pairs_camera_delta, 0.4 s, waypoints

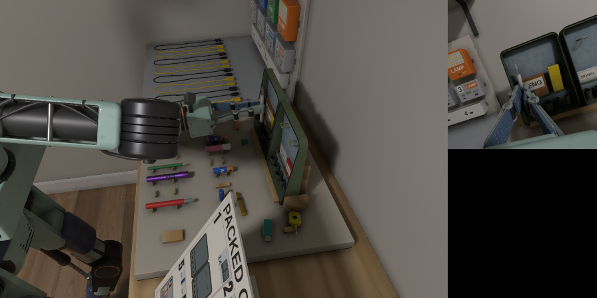R 85 -111 859, 99 -16 4, 15 73 -67, 9. Base. Camera 618, -4 -73 -68

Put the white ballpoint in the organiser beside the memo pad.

position x=+1 y=+3 z=+3 rotation rx=-0.4 ry=-0.6 rz=+0.7 grip=-2 | base forward=+0 left=+0 turn_left=+0.0
